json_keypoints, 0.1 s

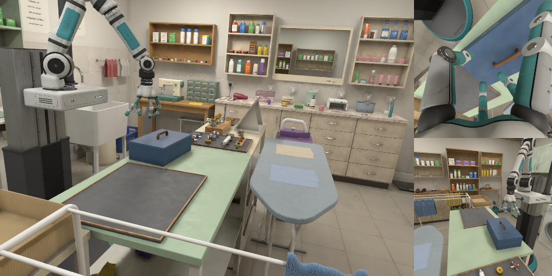R 386 220 220, 0 1 -100, 100 -9 0, 63, tips 0 -40 147, 110 -36 132, 23 32 147, -23 32 147, -113 -37 129. Base. Camera 1084 -1067 519, -26 93 -27, 95 29 7
{"arm": {"points": [385.6, 219.4, 340.4, 344.0, 224.0, 220.5, 427.1, 216.4, 220.4], "thumb": [0.0, -40.0, 146.5], "index": [109.9, -35.6, 132.0], "middle": [23.3, 32.1, 146.5], "ring": [-23.2, 31.9, 146.6], "little": [-112.6, -36.8, 129.3]}, "base": [0.0, 0.0, 0.000]}

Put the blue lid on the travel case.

{"done": true}
